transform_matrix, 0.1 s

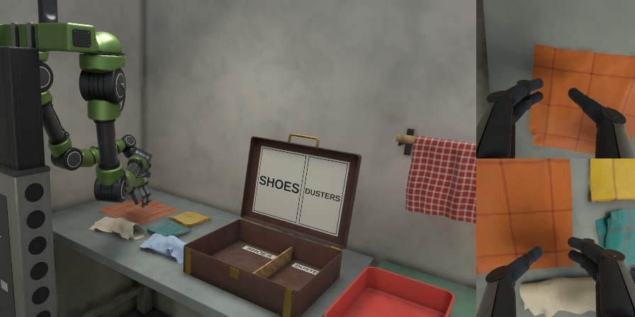R 463 32 866, 17 -9 -98, 0 -100 9, 38, tips 0 -29 146, 12 27 146, -12 27 147. L 605 203 873, 18 9 -98, 0 -100 -9, 38, tips 0 28 145, 12 -27 147, -12 -27 147. Base. Camera -780 -1379 1532, 80 56 -23, 58 -81 5
right matrix: 0.985 0.004 0.173 0.463 0.020 -0.996 -0.089 0.032 0.172 0.092 -0.981 0.866; gripper: 0.038; thumb: 0.000 -0.029 0.146; index: 0.012 0.027 0.146; middle: -0.012 0.027 0.147
left matrix: 0.984 -0.002 0.175 0.605 -0.017 -0.996 0.088 0.203 0.175 -0.090 -0.981 0.873; gripper: 0.038; thumb: 0.000 0.028 0.145; index: 0.012 -0.027 0.147; middle: -0.012 -0.027 0.147
base: 0.000 0.000 0.000

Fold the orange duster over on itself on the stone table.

right matrix: 0.990 0.007 0.138 0.446 0.015 -0.998 -0.053 0.073 0.138 0.055 -0.989 0.864; gripper: 0.039
left matrix: 0.989 -0.003 0.149 0.627 -0.008 -0.999 0.032 0.167 0.149 -0.033 -0.988 0.876; thumb: 0.000 0.029 0.145; index: 0.012 -0.027 0.146
